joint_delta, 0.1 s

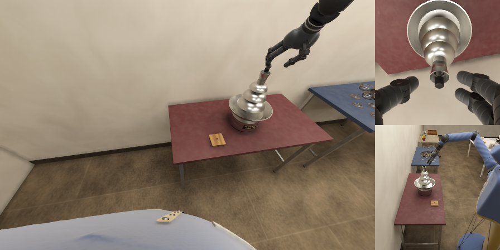R joints 130 42 -115 104 -68 6 55, 874 -238 510, 47 7 -88, -12 99 2, 59, tips 0 -41 176, 15 40 178, -15 40 178. Torso joints 674. Base. Camera 132 16 768, 64 19 -74, 28 -96 -1

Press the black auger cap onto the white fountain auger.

R519532505556503478502502t500499500i500501500m500501500 B500500500
